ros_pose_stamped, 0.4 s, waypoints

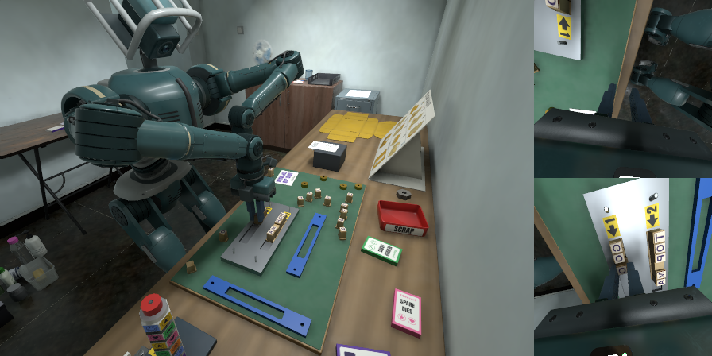R 410 -85 56, 7 0 -100, 100 2 7, 16. L 296 50 78, 0 0 -100, -100 -1 0, 26. Base. Camera 697 -571 511, -40 77 -51, 89 45 -2
right_pose: {position: {x: 0.4097, y: -0.0854, z: 0.0561}, orientation: {x: 0.701, y: 0.712, z: 0.025, w: 0.027}}
right_gripper: {position: 0.0157}
left_pose: {position: {x: 0.2962, y: 0.0502, z: 0.0785}, orientation: {x: 0.711, y: -0.703, z: 0.001, w: 0.000}}
left_gripper: {position: 0.0257}
base: {forward: 0.0000, left: 0.0000, turn_left: 0.000}

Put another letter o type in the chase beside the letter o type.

right_pose: {position: {x: 0.4070, y: -0.0831, z: 0.0523}, orientation: {x: 0.701, y: 0.712, z: 0.016, w: 0.016}}
right_gripper: {position: 0.0000}
left_pose: {position: {x: 0.2964, y: 0.0500, z: 0.0782}, orientation: {x: 0.712, y: -0.703, z: 0.001, w: -0.001}}
base: {forward: -0.0006, left: 0.0000, turn_left: 0.000}
